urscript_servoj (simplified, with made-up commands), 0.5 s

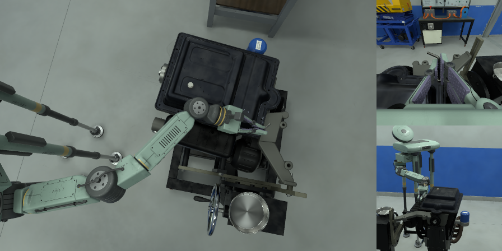R joints -59 103 -110 46 -138 61 85, 506 833 1018, 71 63 -31, 66 -75 0, 4. Torso joints 617. Camera 476 552 1885, -14 9 -99, 56 83 0
servoj([-1.0367, 1.8052, -1.9128, 0.8054, -2.4123, 1.0681, 1.4826])
rq_move(247)
set_torso([0.617])

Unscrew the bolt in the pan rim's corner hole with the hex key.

servoj([-0.7631, 1.8621, -1.8897, 1.1014, -2.3818, 0.6732, 1.3823])
rq_move(255)
set_torso([0.616])
